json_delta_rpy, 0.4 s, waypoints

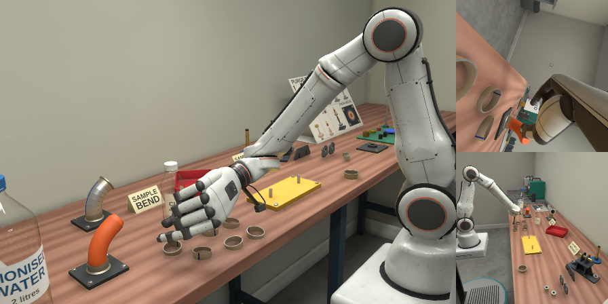R 500 348 93, 64 67 -37, -70 71 6, 34, tips 22 28 177, 21 105 179, 9 61 105, -14 57 94, -30 56 85. Base. Camera -172 864 525, 65 -70 -29, -74 -67 -4

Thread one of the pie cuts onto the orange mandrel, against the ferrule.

{"arm": {"position": {"x": -29.6, "y": -81.0, "z": -5.8}, "rotation": {"roll": -7.0, "pitch": 3.3, "yaw": 24.7}, "thumb": {"thumb_x": 0.1, "thumb_y": 0.1, "thumb_z": 0.0}, "index": {"index_x": -0.1, "index_y": -0.3, "index_z": 0.0}, "middle": {"middle_x": 0.0, "middle_y": 0.1, "middle_z": 0.2}, "ring": {"ring_x": -0.2, "ring_y": -0.5, "ring_z": 0.2}, "little": {"little_x": 0.4, "little_y": 0.0, "little_z": 0.0}}, "base": {"forward": -0.1, "left": -0.2, "turn_left": 0.0}}
